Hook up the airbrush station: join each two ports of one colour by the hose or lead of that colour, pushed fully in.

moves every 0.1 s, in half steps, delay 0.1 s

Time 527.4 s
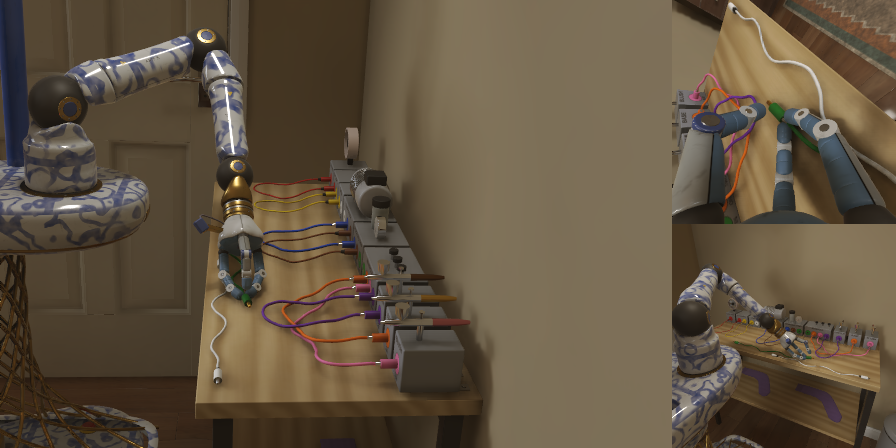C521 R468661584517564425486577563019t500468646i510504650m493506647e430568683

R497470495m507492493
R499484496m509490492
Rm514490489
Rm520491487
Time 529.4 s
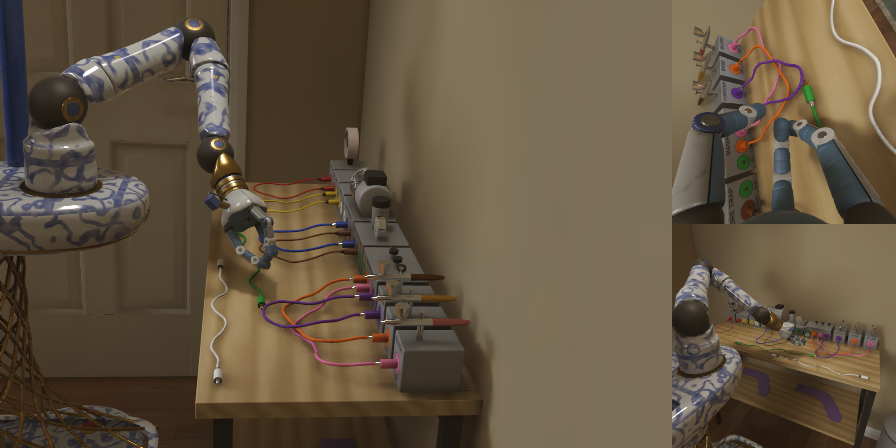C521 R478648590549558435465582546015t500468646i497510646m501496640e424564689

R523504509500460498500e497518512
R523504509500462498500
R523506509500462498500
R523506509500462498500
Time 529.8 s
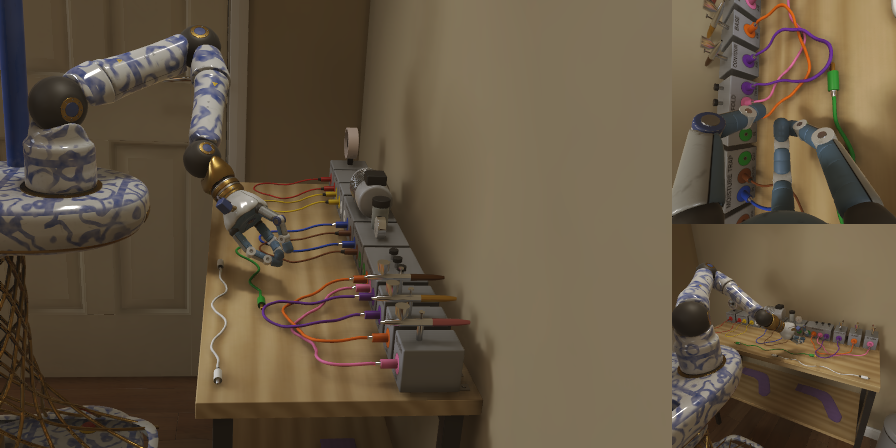C521 R483648593566557451454582533015t500468646i497510646m501496640e428568686

R525506509502460498500
R525506507502460498500
R525508507502460500500
R525508509502460500500
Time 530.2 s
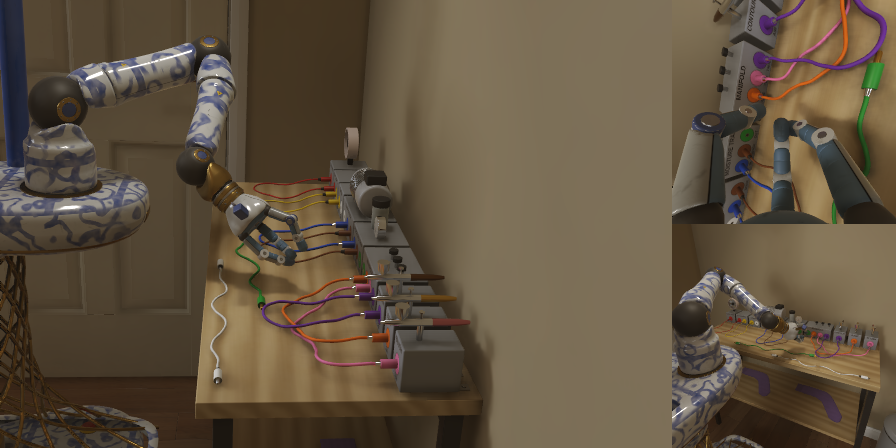C521 R489649596578557472447582519015t500468646i497510646m500496640e435573679

R525508507502462500500
R525510505502462500500
R527512506500460500500
R525512505500460500500
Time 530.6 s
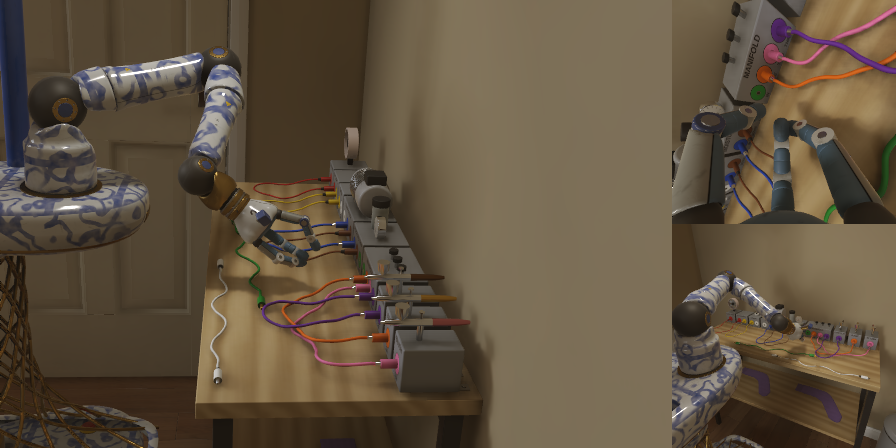C521 R495650600582558496442582503015t500468646i497510646m500496640e441577670

R526514504502462500500
R526516504502464498500
R528516504501470496500
R534516503501480496500
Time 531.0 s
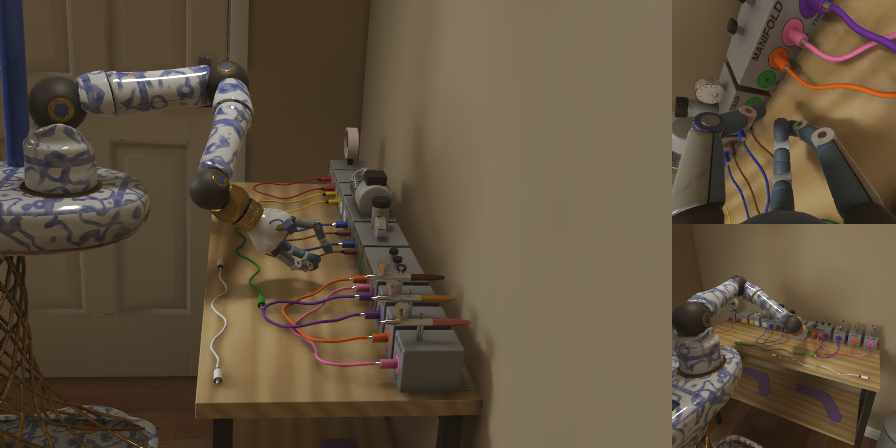C521 R501653602579558519444582486015t500468646i497510646m500496640e446583659

R528512502
hold
R500502498500500500500
hold
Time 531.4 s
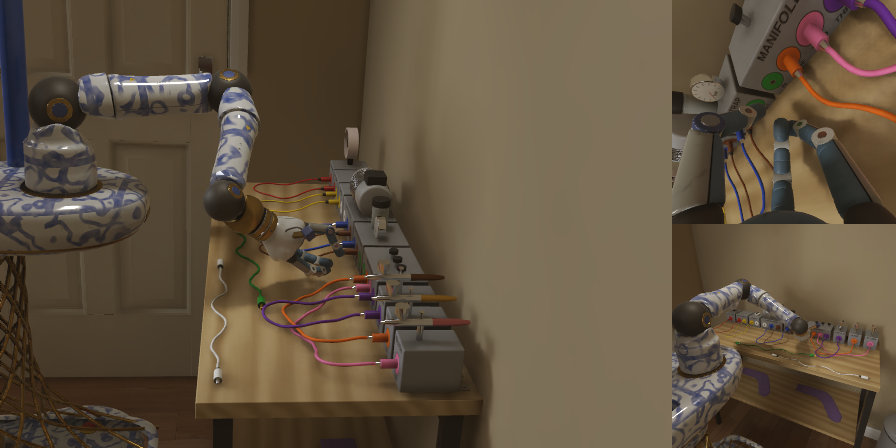C521 R506655603578557527447582481015t500468646i497510646m500496640e448585656

hold
Ri502494499m499504501
Ri515497501m488510507
hold
hold
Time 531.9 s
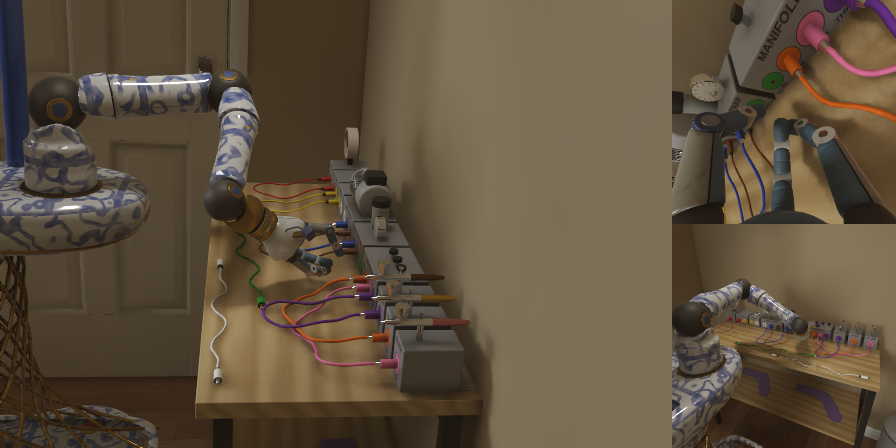C521 R506655603578557527446582481015t500468646i505508647m496499643e447585656

hold
hold
Rm499501500
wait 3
R487482493500502500500
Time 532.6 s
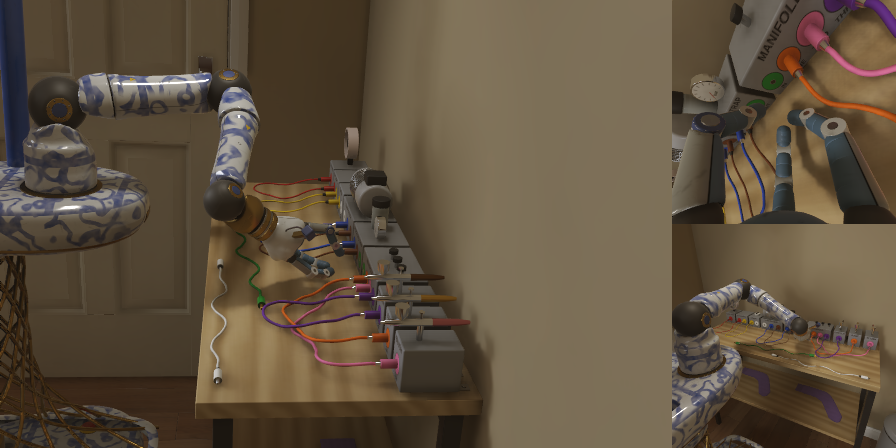C521 R506655603578557527446582481023t500468646i512507647m488506647e447585656

R473462490500506500500
R471468492502520500500
R475482493502532502500
R478492495500536502500e461470588
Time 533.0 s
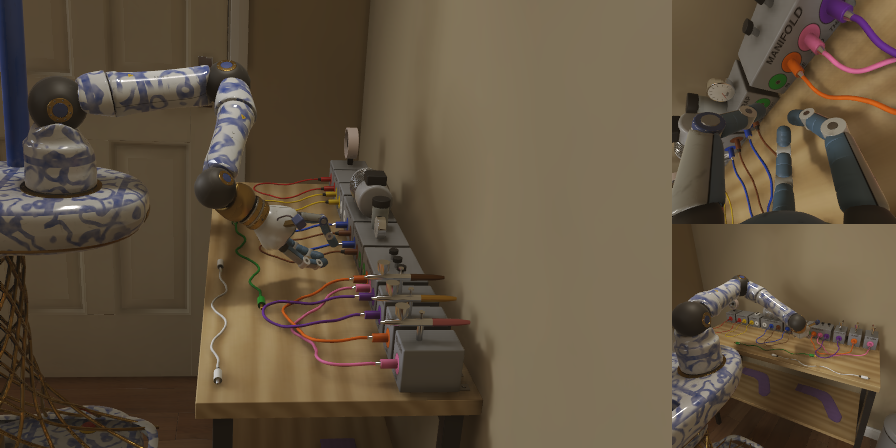C521 R502649602580557521445582485023t500468646i512507647m488507647e446580658

R477494495500536502500e458478591
R477496493499538504500e452476590
R477498493499538504500
R477500495500538502500
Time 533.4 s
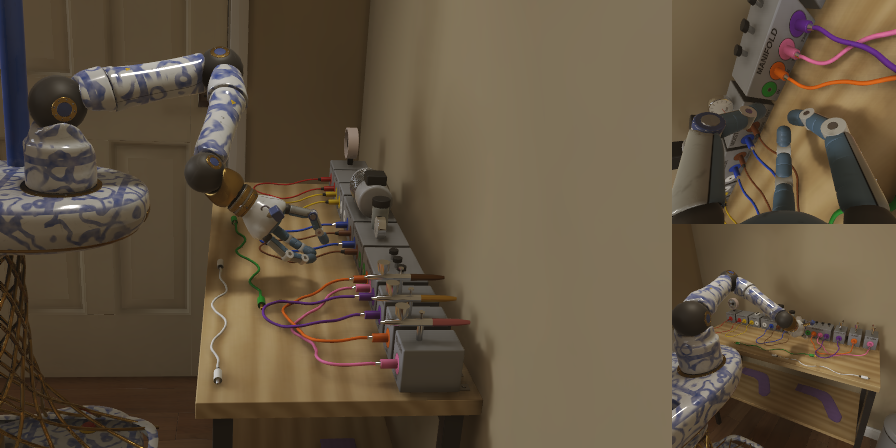C521 R497647601581558499442581501023t500468646i512507647m488507647e441576670

R477502493500538502500
R477502493499538504500
R477502493499538504500
R479504493500538502500
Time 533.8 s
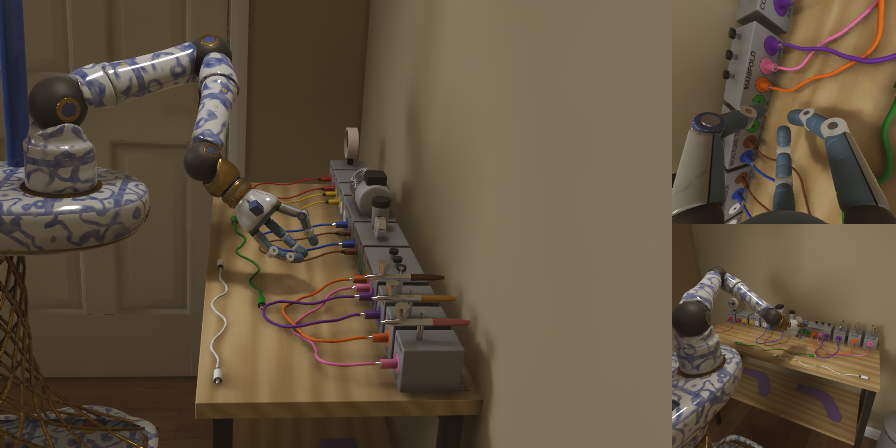C521 R492647599577559476443580518024t500468646i512507647m488507647e433571681

R479504491500538502500
R479504491500538502500
R479506493500538502500
R479506493500538502500
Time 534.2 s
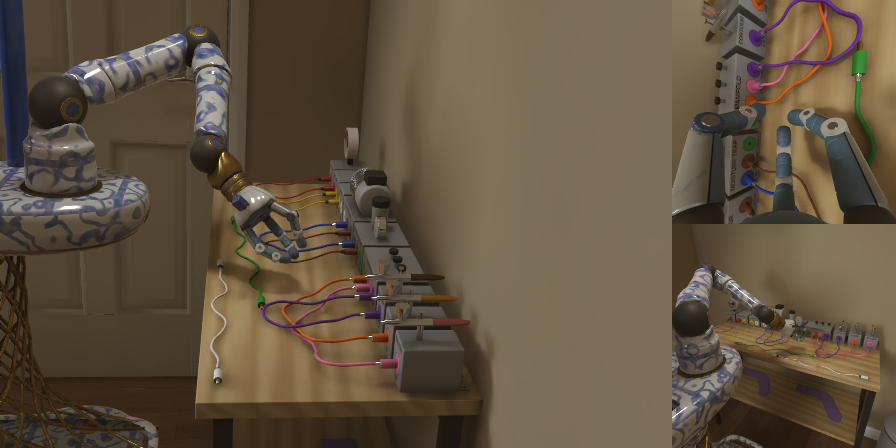C521 R488647598566560456450580534024t500468646i512507647m488507647e426567688

R481506492502538502500
R481508492502538502500
R481508492502538502500
R481508492502538502500
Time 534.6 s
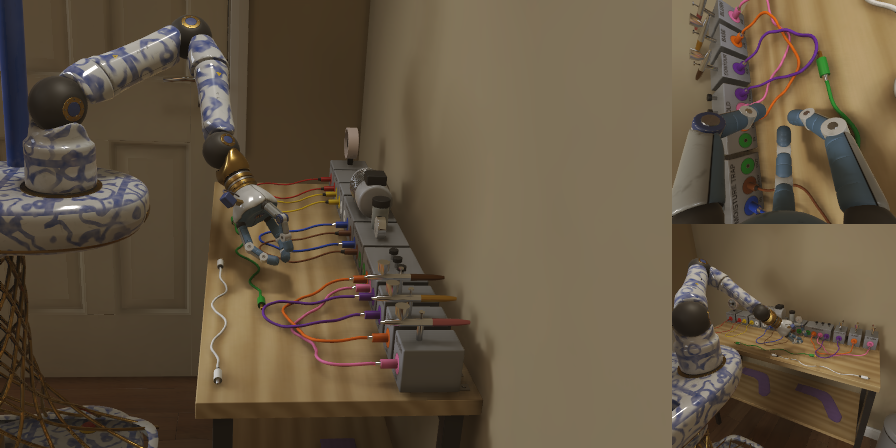C521 R483648596550562439461579548024t500468646i512507647m488507647e421563690

R482508490502538502500
R480510490502538502500
R482510490502538502500
R482510490502536500500
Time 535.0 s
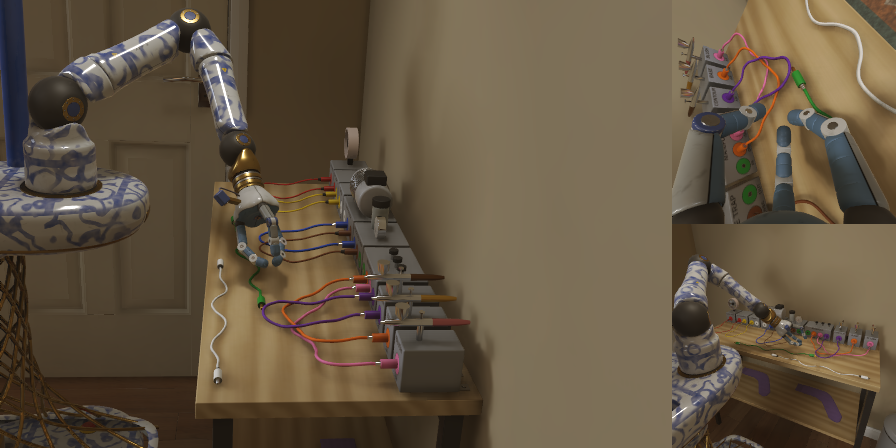C521 R478650595531563429475578558024t500468646i512507647m488507647e422559688

R482510490502534500500
R482510490500528502500
R481510492500522502500
R487508493
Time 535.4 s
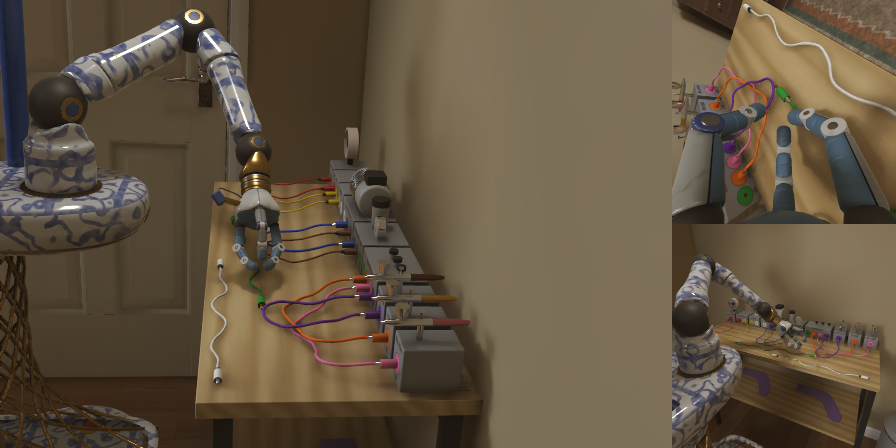C521 R474652594512564424490577563024t500468646i512507647m488507647e424559685

R495504495
hold
hold
R501514476502500498500
